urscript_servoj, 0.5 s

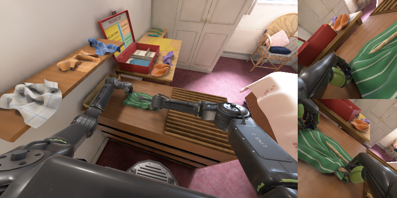R joints 69 6 -100 79 32 -68 95, 525 65 718, 1 9 -100, 100 -4 1, 0, tips 15 38 125, 22 51 126, 4 48 126, -12 47 122, -28 49 109. L joints 36 24 -14 63 42 -58 -23, 628 295 707, 5 -2 -100, -94 34 -6, 9, tips 15 -34 124, 21 -61 126, 4 -54 124, -13 -52 122, -28 -54 109. Torso joints 352. Base. Head 12 50. Camera 99 18 1316, 63 13 -77, 21 -98 0
servoj([1.2116, 0.1120, -1.7455, 1.3874, 0.5596, -1.1788, 1.6533]) # right
rq_move(255) # right
set_thumb([0.015, 0.038, 0.125]) # right
set_index([0.022, 0.051, 0.126]) # right
set_middle([0.004, 0.048, 0.126]) # right
set_ring([-0.012, 0.047, 0.122]) # right
set_little([-0.028, 0.049, 0.109]) # right
servoj([0.6355, 0.4160, -0.2515, 1.0960, 0.7331, -1.0096, -0.3955]) # left
rq_move(231) # left
set_thumb([0.015, -0.034, 0.124]) # left
set_index([0.021, -0.061, 0.126]) # left
set_middle([0.004, -0.054, 0.124]) # left
set_ring([-0.013, -0.052, 0.122]) # left
set_little([-0.028, -0.054, 0.109]) # left
set_torso([0.352])
set_base([0.000, 0.000, 0.0000])
set_head([0.2083, 0.8722])

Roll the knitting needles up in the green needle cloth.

servoj([1.2088, 0.1244, -1.7405, 1.3948, 0.5612, -1.1590, 1.6486]) # right
set_thumb([0.015, 0.049, 0.122]) # right
set_index([0.021, 0.043, 0.123]) # right
set_middle([0.004, 0.045, 0.125]) # right
set_little([-0.028, 0.048, 0.109]) # right
servoj([0.6168, 0.4230, -0.2465, 1.1447, 0.7171, -1.0139, -0.3659]) # left
rq_move(255) # left
set_thumb([0.016, -0.045, 0.121]) # left
set_index([0.020, -0.051, 0.123]) # left
set_base([0.000, 0.000, -0.0002])
set_head([0.2061, 0.8725])
